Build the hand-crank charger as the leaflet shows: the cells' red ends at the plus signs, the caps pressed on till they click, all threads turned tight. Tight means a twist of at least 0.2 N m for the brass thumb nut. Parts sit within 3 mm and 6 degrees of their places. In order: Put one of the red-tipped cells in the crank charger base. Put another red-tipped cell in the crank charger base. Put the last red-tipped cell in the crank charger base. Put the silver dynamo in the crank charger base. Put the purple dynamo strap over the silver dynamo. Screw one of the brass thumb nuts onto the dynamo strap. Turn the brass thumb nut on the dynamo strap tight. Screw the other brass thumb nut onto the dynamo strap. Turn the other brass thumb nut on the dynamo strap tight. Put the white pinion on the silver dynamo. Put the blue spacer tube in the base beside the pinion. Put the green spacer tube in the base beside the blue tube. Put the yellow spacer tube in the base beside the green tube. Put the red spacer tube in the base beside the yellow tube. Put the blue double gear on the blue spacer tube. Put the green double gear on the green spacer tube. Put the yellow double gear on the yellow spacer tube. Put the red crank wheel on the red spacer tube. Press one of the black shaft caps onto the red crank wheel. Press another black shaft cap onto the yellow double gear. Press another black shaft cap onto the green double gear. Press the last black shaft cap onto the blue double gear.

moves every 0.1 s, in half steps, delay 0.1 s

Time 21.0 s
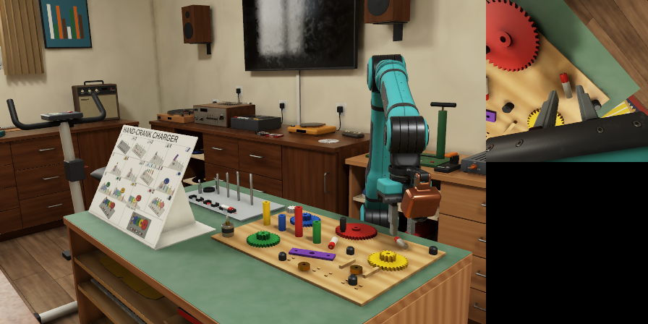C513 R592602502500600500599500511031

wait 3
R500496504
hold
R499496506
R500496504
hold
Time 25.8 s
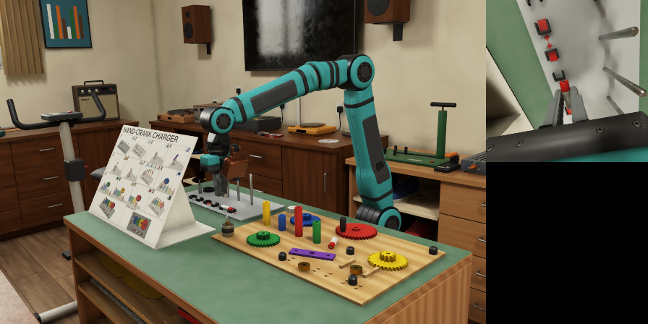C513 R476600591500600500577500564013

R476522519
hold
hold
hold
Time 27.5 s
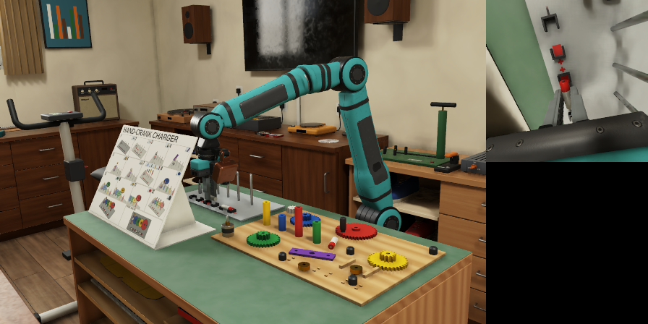C513 R471604594500600501575500566013

R502510501
R502512501
R502512501
R503512500
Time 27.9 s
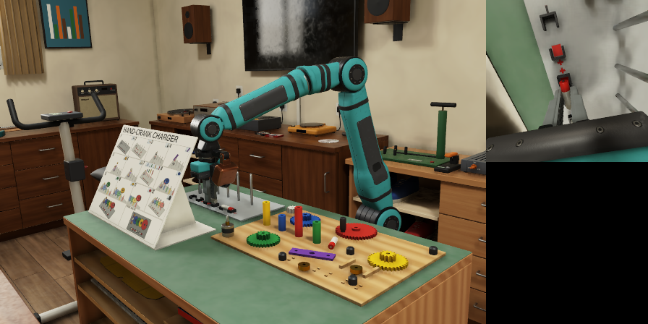C513 R471607594500600501575500566013

R503510500
R501508498
hold
hold
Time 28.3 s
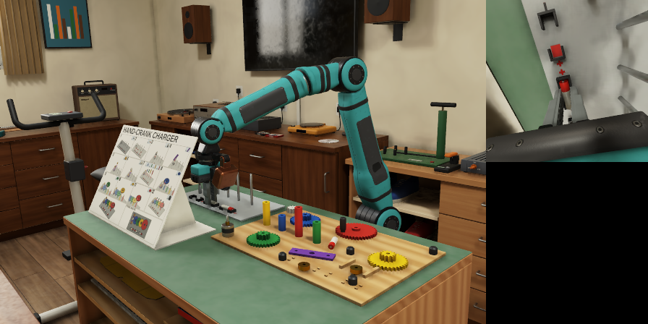C513 R471608594500600501575500566013

hold
R503498500500500500510
R503498500500500500509
hold
R502498501
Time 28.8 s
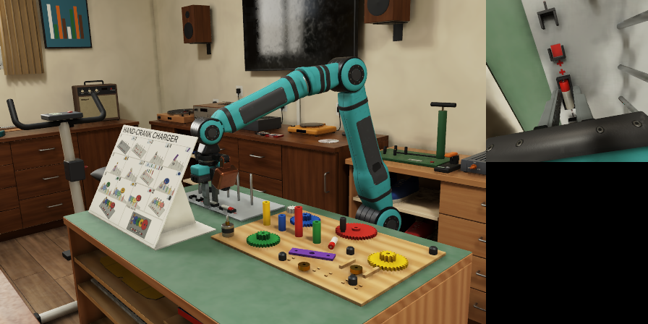C513 R471609594500600501575500566022

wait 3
R503470500
R503440500
R504406498
R509388492500502500500
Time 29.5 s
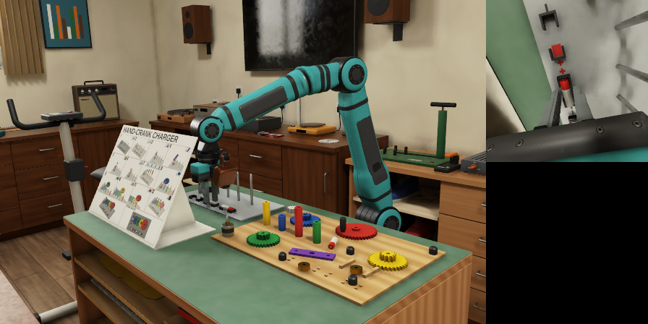C513 R471604594500600501575500566022

R528388471500510500500
R552400444500520500500
R583430413500532500500
R603456388500540500503
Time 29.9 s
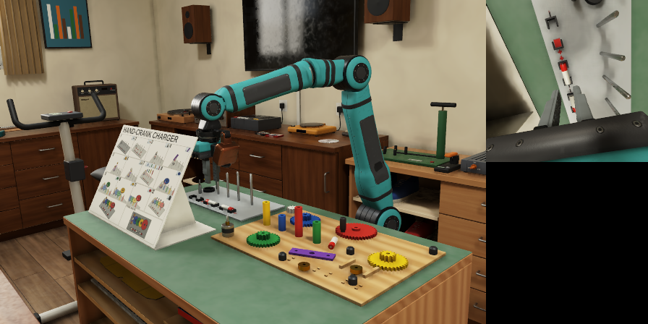C513 R476586589500600501579500561022

R616476375500544500500
R621484371499546502500
R623488369497546501500
R623488370498548499500
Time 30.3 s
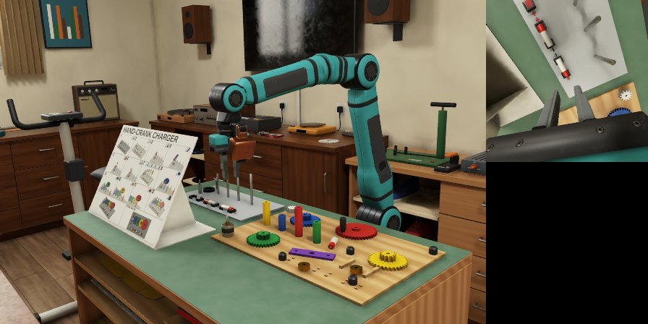C513 R494582569499600501592500540025

R622488370498548499500
R622488369498548499503
R622488369498546500500
R622488369498546500500
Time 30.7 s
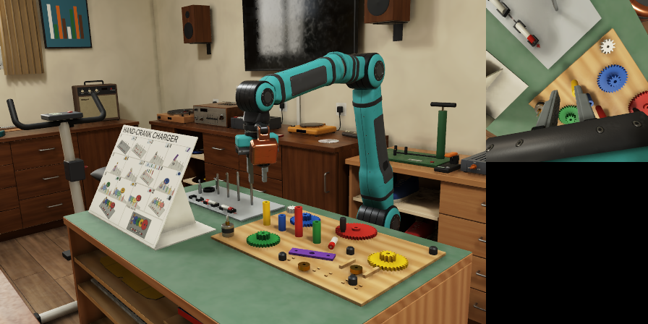C513 R514580547499600501599501514028

R622490368498546500500
R621494369498546498500
R621506371498546498500
R617522375498546498503
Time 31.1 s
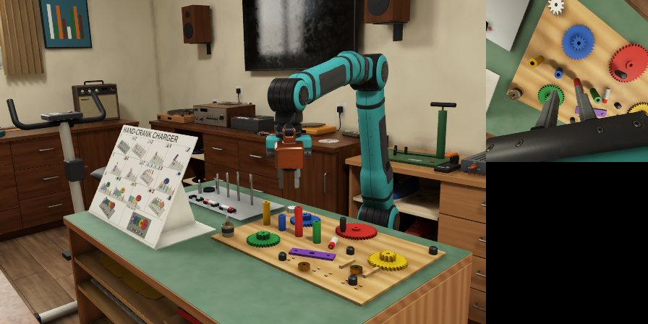C513 R534579526499600501599501488028

R604546389498542498500
R586562409498534500500
R554578443498522501500
R528586471
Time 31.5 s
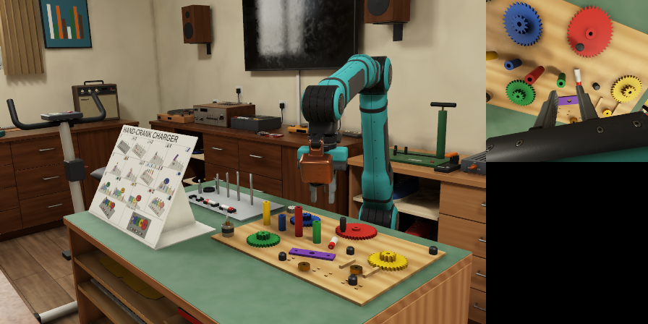C513 R550586508499600501594501466031

R510578492
R502562499
R501536502
hold
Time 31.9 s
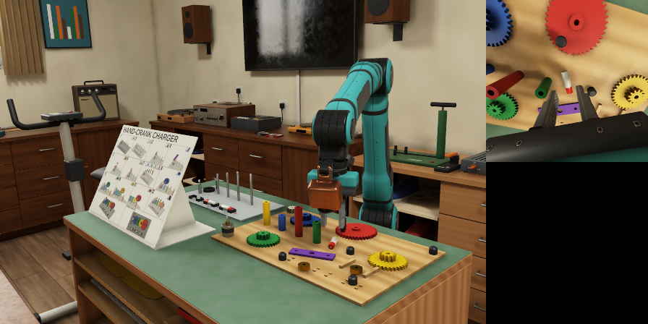C513 R552599505499600500593501463031

hold
hold
R501496502
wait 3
R498496505
hold
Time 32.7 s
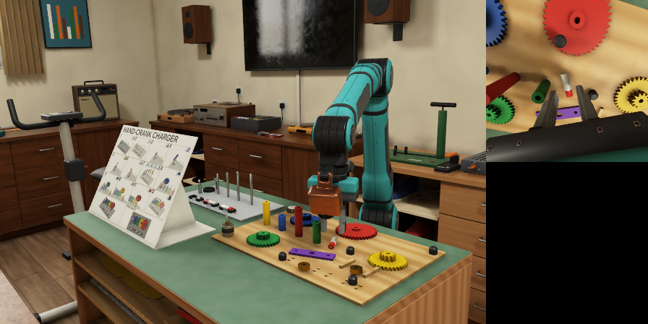C513 R552600505499600500593500463031

hold
hold
hold
R503516501499500498500
R503534503
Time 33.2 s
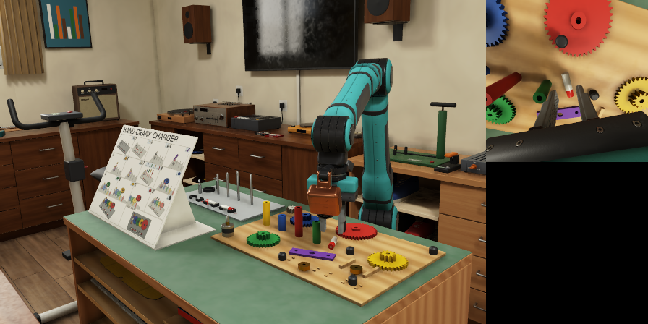C513 R552600506499600500593500463031

R503546503
R501542504
R501526502
R501512502
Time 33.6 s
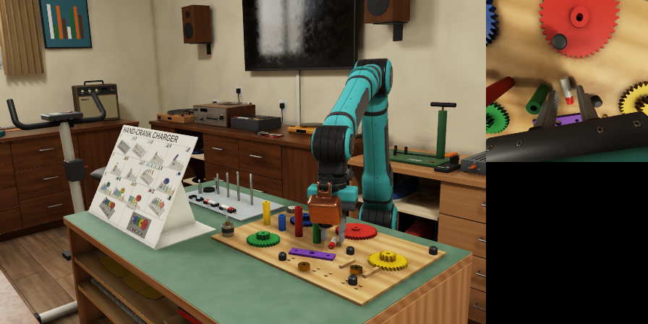C513 R552607506500600500593500463031

hold
hold
hold
R501498502500500500469
hold
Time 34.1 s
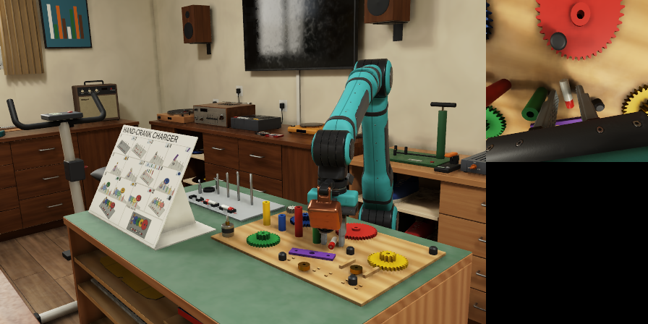C513 R552609506500600500593500463031

hold
hold
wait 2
R499468503
R496436506
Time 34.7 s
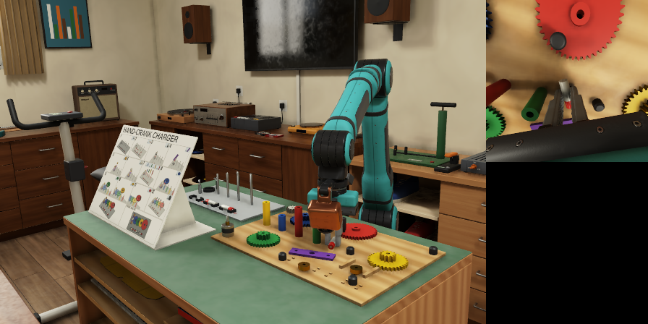C513 R552609506500600500593500463013

R490390513500498500500
R482362524500494500500
R456362552500486500500
R428382581500476500500
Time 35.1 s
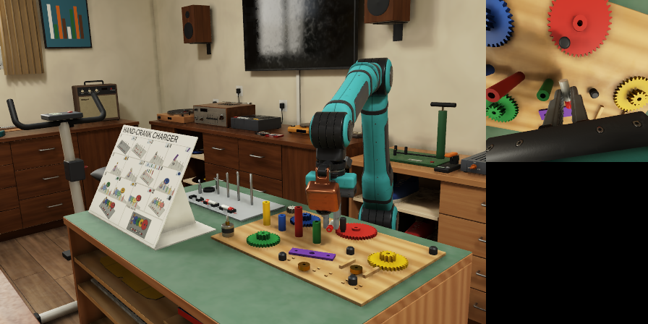C513 R551592508500600500594500465013

R402418610500468500500
R390450626500462500500
R383478633500460500500
R380496636500460502500
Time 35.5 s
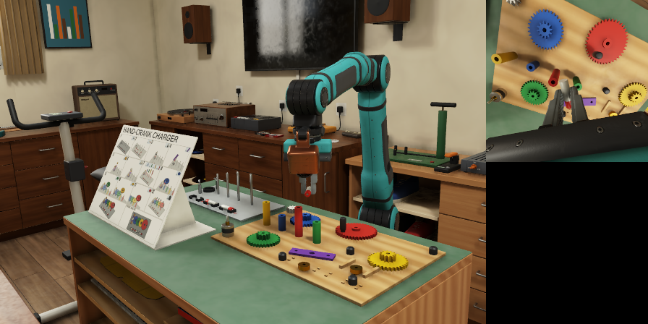C513 R535579525501600499598499482013

R379508636500460502500
R378516636500460502500
R379520637502460502500
R379524636502460502500
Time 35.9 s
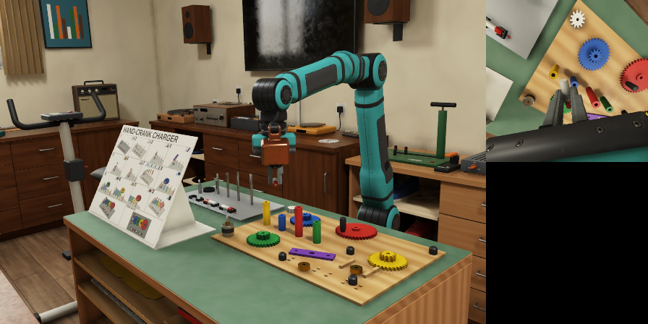C513 R515580546501600499600499505013

R381526635502460502500
R381530636502460502500
R381532634500460502500
R380532635502462500500
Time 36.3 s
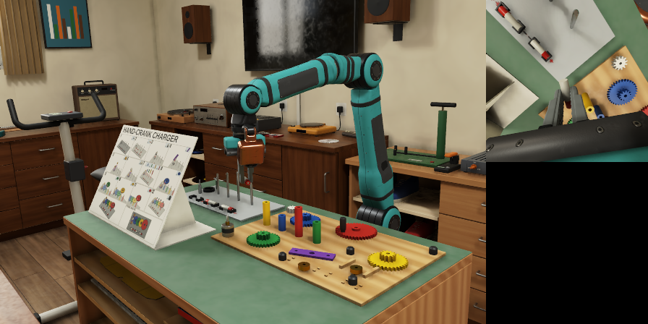C513 R496585568500600499596500527013

R380532634502462501500
R379534634502462501500
R381534633501460503500
R385538630501460503500
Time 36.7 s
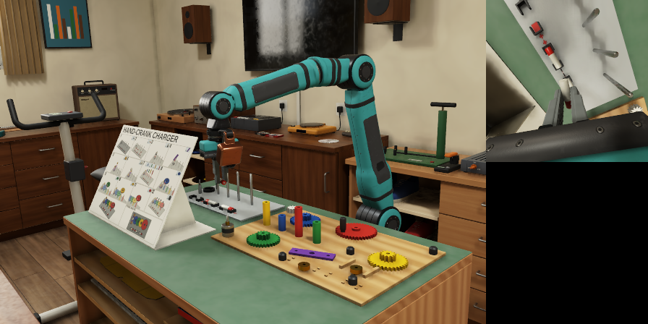C513 R476590590501600499588500547013

R400548613502466501500
R418558592502472501500
R446560560502482501500
R470552535
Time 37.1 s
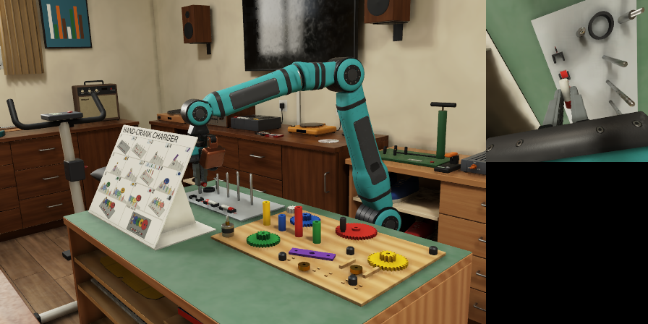C513 R460598608501600500577500563013

R488532514
hold
R500504500
hold
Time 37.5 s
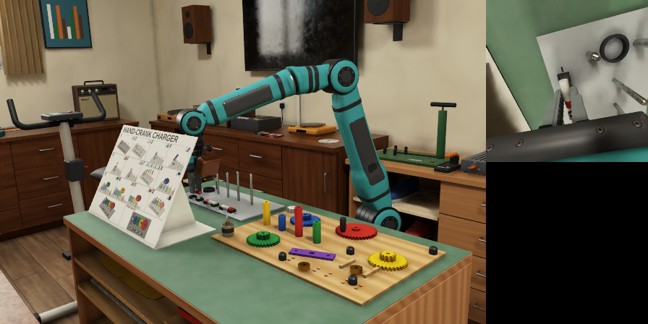C513 R457604611500600500576500565013

hold
R503498500
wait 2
R504498498
R505498497
hold
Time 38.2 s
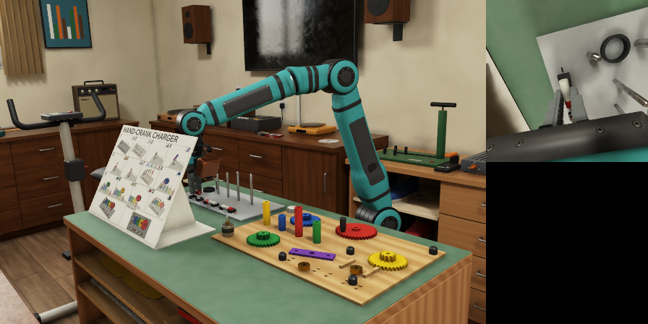C513 R457604611500600500576500565013

hold
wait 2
R502498501
R502500501
R502502501
